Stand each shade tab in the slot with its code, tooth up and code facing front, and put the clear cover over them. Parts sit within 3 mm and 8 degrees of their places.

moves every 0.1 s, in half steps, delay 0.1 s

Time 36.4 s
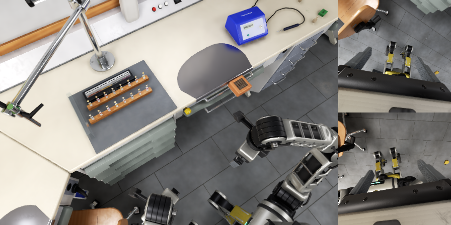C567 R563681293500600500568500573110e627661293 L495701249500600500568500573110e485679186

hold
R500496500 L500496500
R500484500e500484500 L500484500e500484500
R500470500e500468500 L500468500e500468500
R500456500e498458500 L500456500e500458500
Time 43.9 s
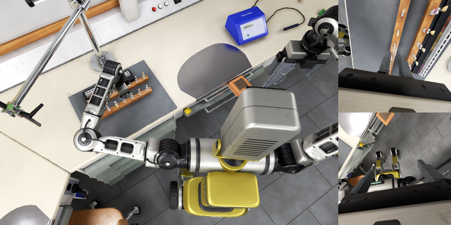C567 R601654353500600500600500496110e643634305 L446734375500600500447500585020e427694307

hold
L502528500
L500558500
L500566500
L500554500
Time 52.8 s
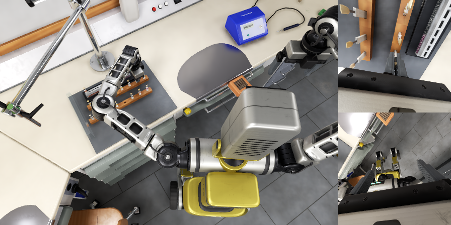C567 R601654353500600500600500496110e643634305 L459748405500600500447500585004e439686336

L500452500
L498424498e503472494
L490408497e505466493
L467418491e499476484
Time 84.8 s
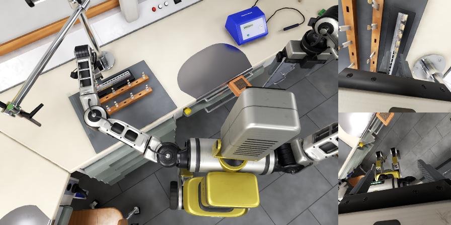C567 R601654353500600500600500496110e643634305 L414732395500600500447500585020e434690327

L558468428
L569492415
L573508415
L569530421
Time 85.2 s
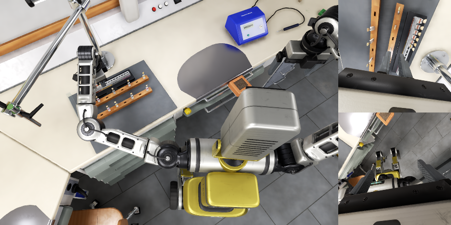C567 R601654353500600500600500496110e643634305 L424723382499600501447499585020e428692314

L556544435
L535548461
L515542485
L504526498
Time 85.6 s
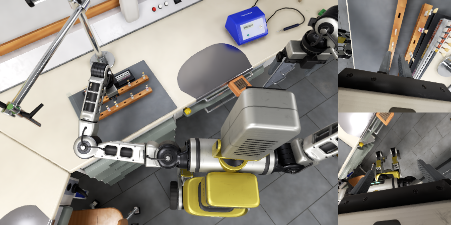C567 R601654352500600500600500496110e643634305 L436730369499600501447499585020e426699302

hold
hold
L500532500
L500562500
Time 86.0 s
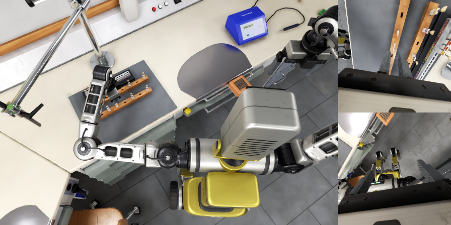C567 R601654353500600500600500496110e643634305 L436733369500600500447500585020e426699301

L500568498
L500554498
L500534500
L500514500
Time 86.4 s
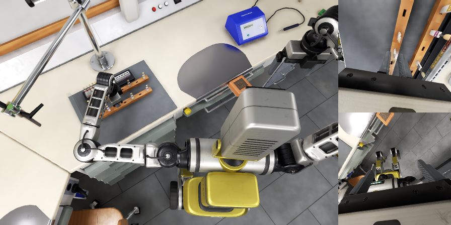C567 R601654353500600500600500496110e643634305 L436746369500600500447500585020e426701298

hold
L500500500
L500500500500500500480
hold
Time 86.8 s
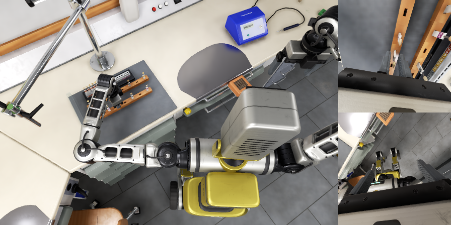C567 R601654353500600500600500496110e643634305 L436748369500600500447500585020e426701298

hold
hold
L500496500
L500476500
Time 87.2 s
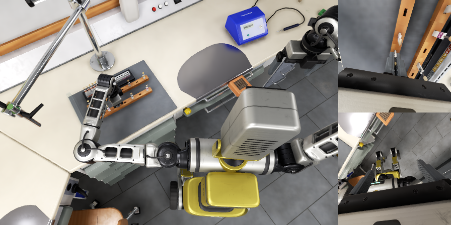C567 R601654353500600500600500496110e643634305 L436748369500600500447500585004e426701298

L500450502
L497422506
L489412517
L470432545
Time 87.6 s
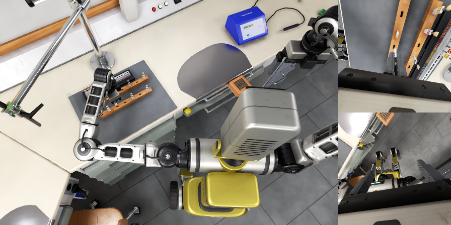C567 R601654353500600500600500496110e643634305 L436735370500600500447500585004e426700300

L450462573e512462569
L440486588e519460579
L438500590e525462580
L442516586
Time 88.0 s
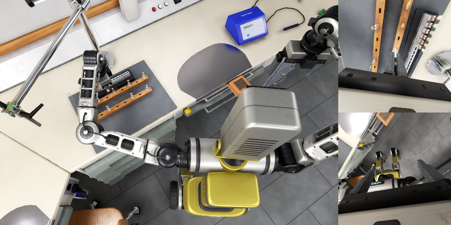C567 R601654353500600500600500496110e643633305 L425728385501600499447501585004e428693314

L449530575
L466542547
L484540520
L494526505
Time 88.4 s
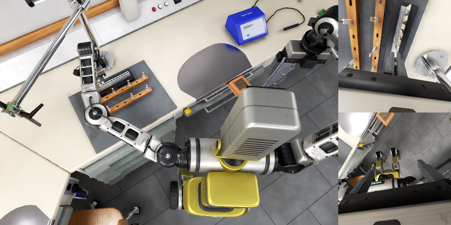C567 R601654353500600500600500496110e643634305 L417734398500600499447501585004e434689328

hold
hold
hold
L500502500
L500504500
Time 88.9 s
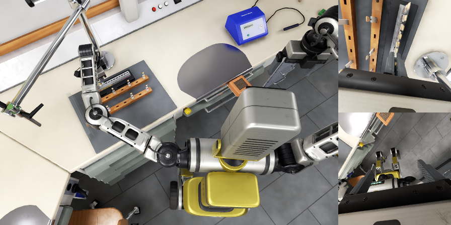C567 R601654353500600500600500496110e643634305 L416736398500600500447500585004e434690328

L500508500
L500510500
L500512500
L500512500
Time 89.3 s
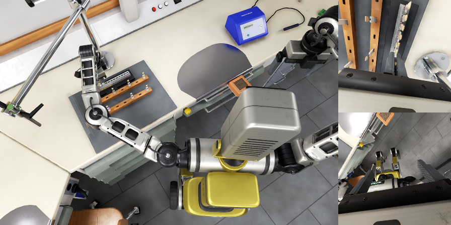C567 R601654353500600500600500496110e643634305 L416738398500600500447500585004e434691328

L500512500
L500512500
L500512500
L500512500
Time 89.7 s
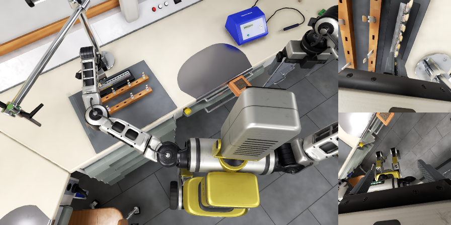C567 R601654353500600500600500496110e643634305 L416740398500600500447500585004e434692328

L500512500
L500512500
L500510500
L500510500
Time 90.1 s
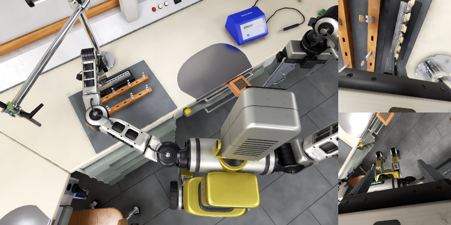C567 R601654353500600500600500496110e643634305 L416743398500600500447500585004e434692328

hold
hold
L500502500500500500516
hold
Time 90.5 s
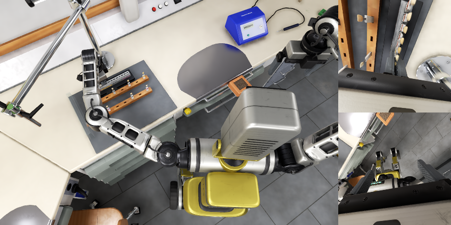C567 R601654353500600500600500496110e643634305 L417744398500600500447500585004e434693328

hold
L500484500
L500464500
L500438498
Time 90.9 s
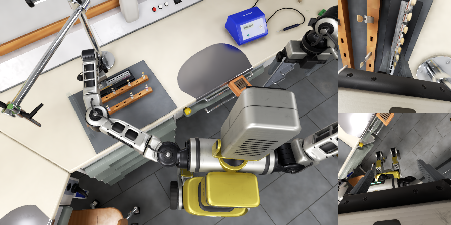C567 R601654353500600500600500496110e643634305 L416743398500600500447500585020e434693328

L497416492
L485426469
L470454438
L458482417
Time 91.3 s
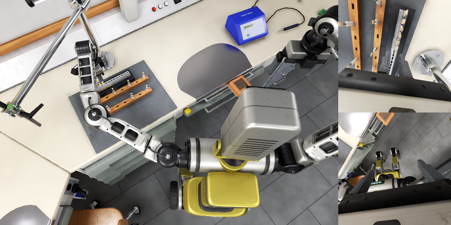C567 R601654353500600500600500496110e643634305 L415728395500600500447500585020e434689327

L456496412
L458512415
L463526425
L475534450
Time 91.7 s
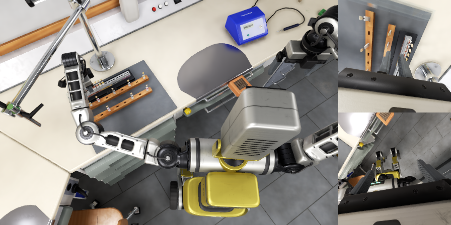C567 R601654353500600500600500496110e643634305 L406727377499600500447499585020e428693312

L490534477
L497524494
L500510498
hold
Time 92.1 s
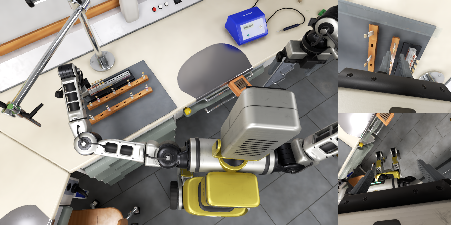C567 R601654353500600500600500496110e643634305 L403733370500600500447500585020e426697305

hold
L500532500
L500562500
L498570498
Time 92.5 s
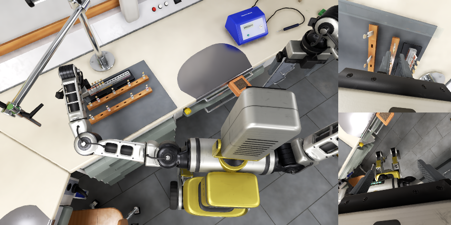C567 R601654353500600500600500496110e643634305 L403736370500600500447500585020e426698304

L500556498
L500532500
L500514500
hold
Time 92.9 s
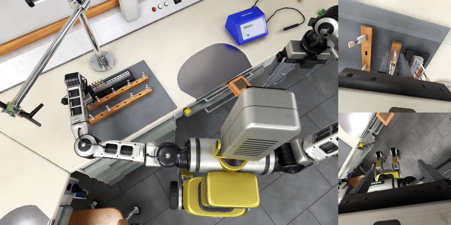C567 R601654353500600500600500496110e643634305 L403747370500600500447500585020e426699302

hold
L500498500500500500480
hold
hold
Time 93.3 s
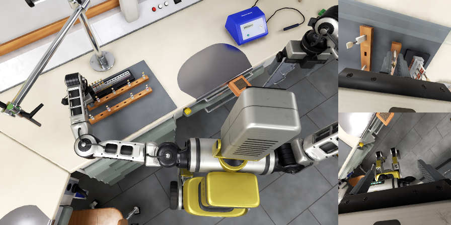C567 R601654353500600500600500496110e643634305 L403748370500600500447500585004e426700302

hold
L500496500
L500474500
L500448502
L503418506
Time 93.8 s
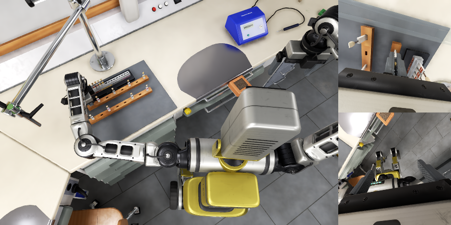C567 R601654353500600500600500496110e643634305 L403746370500600500447500585004e426699302

L505404516
L524422542e511466553
L547454570e516462565
L564482583e520464564
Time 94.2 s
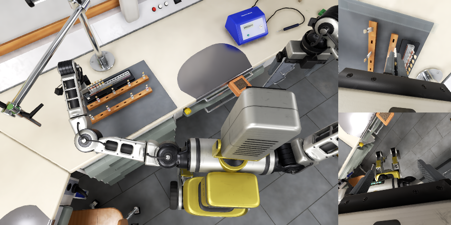C567 R601654352500600500600500496110e643634305 L405728374500600500447500585004e427695309

L570500584
L564512581
L549522576
L519534555
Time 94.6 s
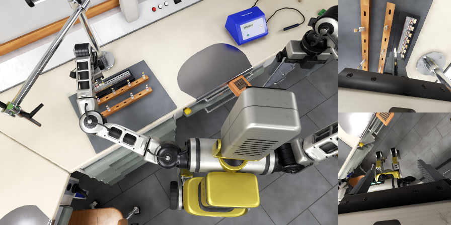C567 R601654353500600500600500496110e643634305 L419727392499600499447500585004e432689323

L493542531
L485538511
L492526503
L498514500
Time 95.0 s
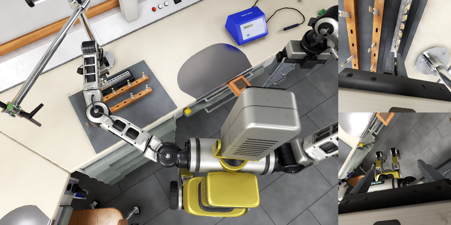C567 R601654353500600500600500496110e643634305 L420735400500600500447500585004e435689330

hold
L500500500
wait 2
L500502500
L500506498
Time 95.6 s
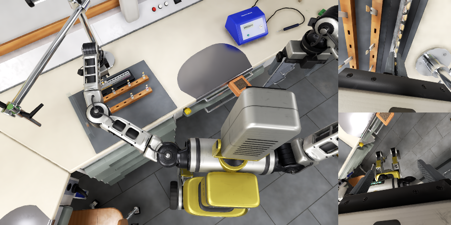C567 R601654353500600500600500496110e643634305 L420736400500600500447500585004e435690330

L500510498
L500510500
L500512500
L500512500
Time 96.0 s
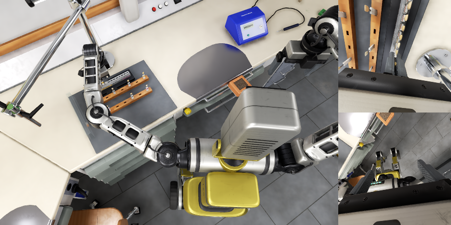C567 R601654353500600500600500496110e643634305 L420738400500600500447500585004e435691330

L500512500
L500510500
L500512500
L500512500
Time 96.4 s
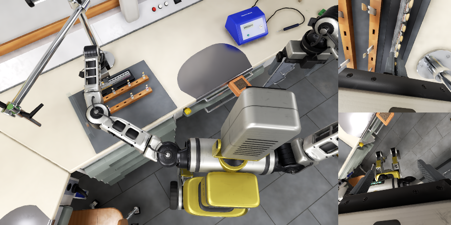C567 R601654353500600500600500496110e643634305 L420741400500600500447500585004e435691330

L500512500
L500512500
L500512500
hold
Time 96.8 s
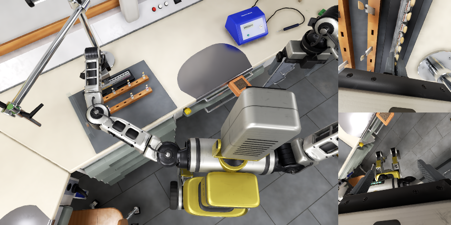C567 R601654353500600500600500496110e643634305 L420743400500600500447500585004e434692329

hold
L500500500500500500516
hold
hold
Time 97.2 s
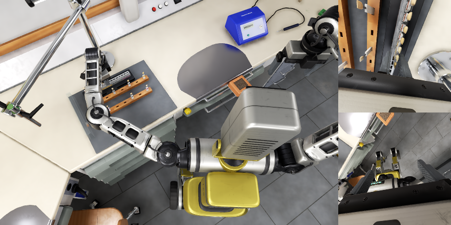C567 R601654353500600500600500496110e643634305 L420744400500600500447500585020e434693329

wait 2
L500482500
L500458500
L508428503
L520408504
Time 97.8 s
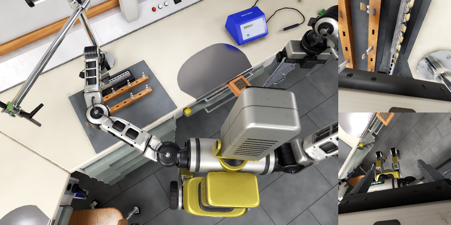C567 R601654353500600500600500496110e643634305 L420740400500600500447500585020e435691330

L551424511e513466513
L582462519
L602490523
L608500522
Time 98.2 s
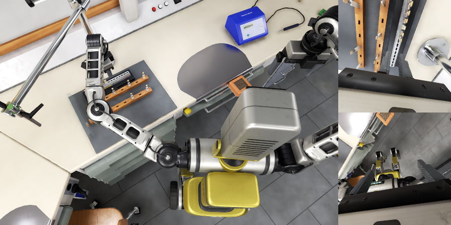C567 R601654353500600500600500496110e643634305 L430725402499600500447500585020e437685332

L611502524
L609504524
L604512523
L596524519
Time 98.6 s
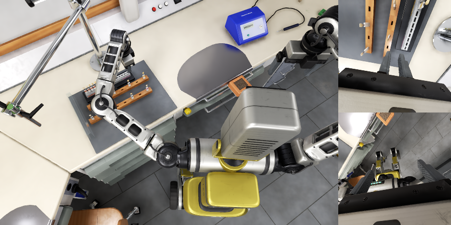C567 R601654353500600500600500496110e643634305 L453726407499600500447500585020e441684338

L570534514e518500522
L537538507
L512528503
hold
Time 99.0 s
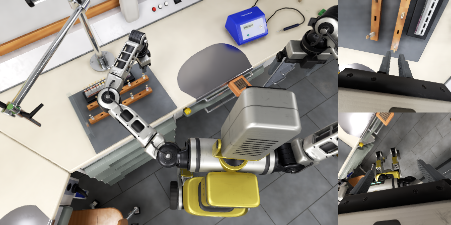C567 R601654353500600500600500496110e643634305 L469732410499600500447500585020e445685343

hold
hold
hold
L498532502
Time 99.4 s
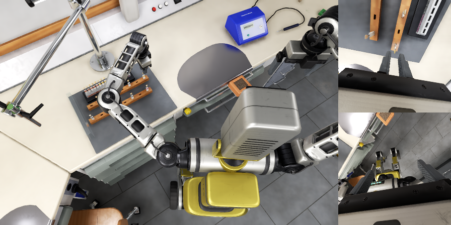C567 R601654353500600500600500496110e643634305 L469733410500600500447500585020e445685343

L498562502
L498570500
L498554500
L500532500
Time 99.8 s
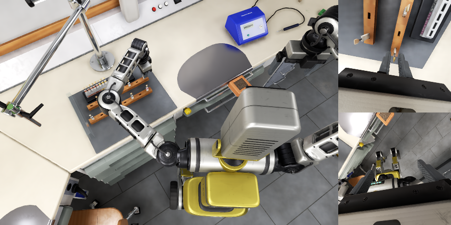C567 R601654353500600500600500496110e643634305 L468745411500600500447500585020e444689343

L500514500
L500504500
hold
L500500500500500500480
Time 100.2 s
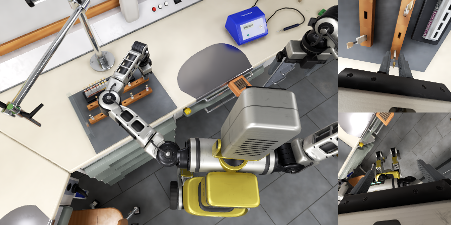C567 R601654353500600500600500496110e643634305 L468748411500600500447500585020e444691343

hold
hold
hold
L500496500
L500478500
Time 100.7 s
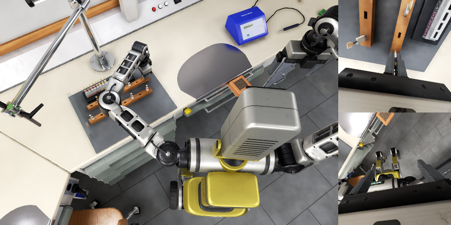C567 R601654353500600500600500496110e643634305 L468748411500600500447500585004e444691343

L500454500
L494430501
L484418497
L451442490
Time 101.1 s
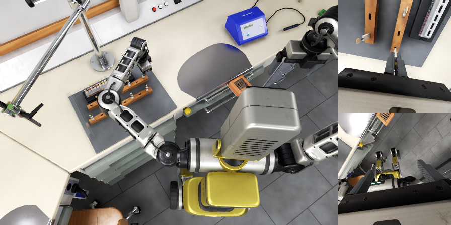C567 R601654353500600500600500496110e643634305 L468739411500600500447500585004e444688343

L416474484
L398494481e475500464
L398500481
L400500481
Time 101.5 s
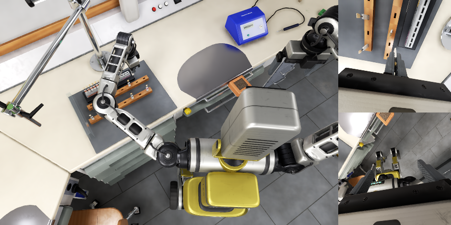C567 R601654353500600500600500496110e643634305 L453731408500600500447500585004e440686338

L400502479
L404510481500500500500
L412516484
L441522489
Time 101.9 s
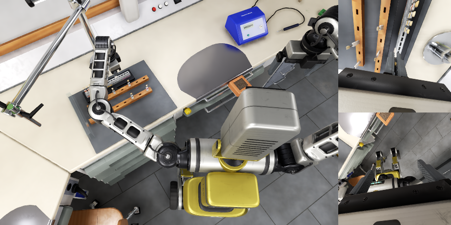C567 R601654353500600500600500496110e643634305 L432732404500600500447500585004e437688333

L469524495
L490518499
hold
hold
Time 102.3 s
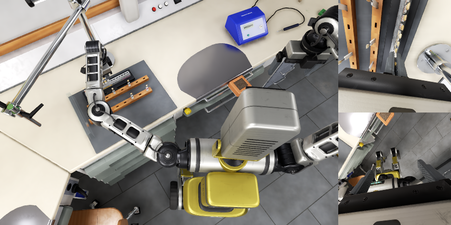C567 R601654353500600500600500496110e643634305 L423736402500600500447500585004e436690332

hold
L500500500
L500504500
L500508500
L500510500
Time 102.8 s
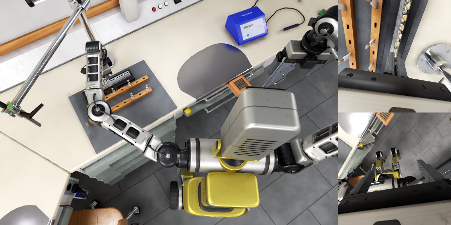C567 R601654353500600500600500496110e643634305 L423737402500600500447500585004e436690332

L500512500
L500512498
L500514500
L500512500
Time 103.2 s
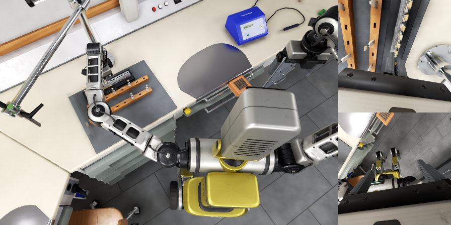C567 R601654353500600500600500496110e643634305 L423739402500600500447500585004e436691331

L500512500
L500512500
L500512500
L500512500
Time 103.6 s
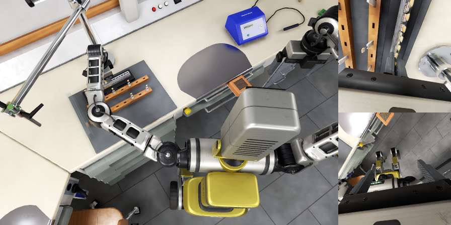C567 R601654353500600500600500496110e643634305 L423742402500600500447500585004e435692331

L500510500
L500510500
hold
hold
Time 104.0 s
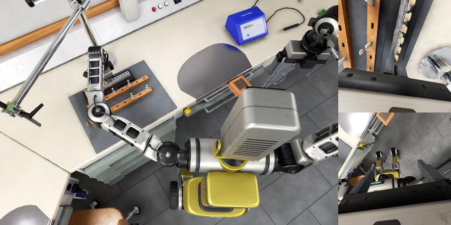C567 R601654353500600500600500496110e643634305 L423744402500600500447500585004e435692331

L500502500500500500516
hold
hold
hold
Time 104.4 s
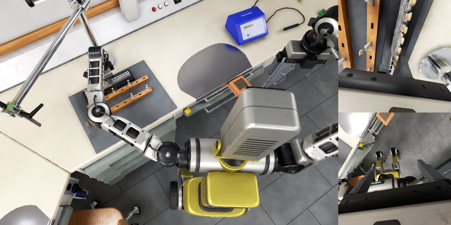C567 R601654353500600500600500496110e643634305 L423744402500600500447500585020e435693331

L500498500
L500484500
L500462500
L500434498
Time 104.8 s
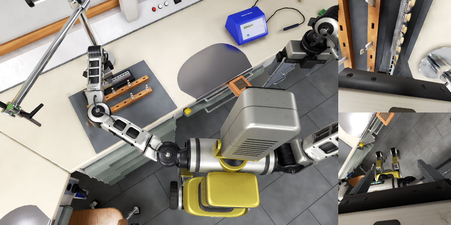C567 R601654353500600500600500496110e643634305 L423742402500600500447500585020e435692331

L497414492
L491424467
L482452435
L472480412
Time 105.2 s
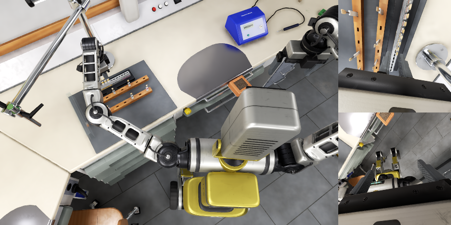C567 R601654353500600500600500496110e643634305 L422727397500600500447500585020e435688330

L469494404
L471500402
L473500402
L477502422
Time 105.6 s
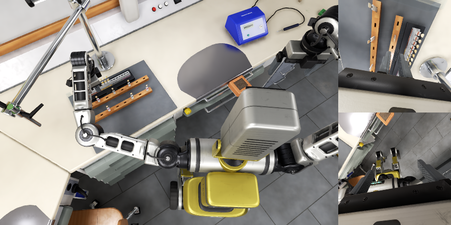C567 R601654353500600500600500496110e643634305 L416725377500600500447499585020e428693312

L483502449
L491502467
L491500471
L491500471
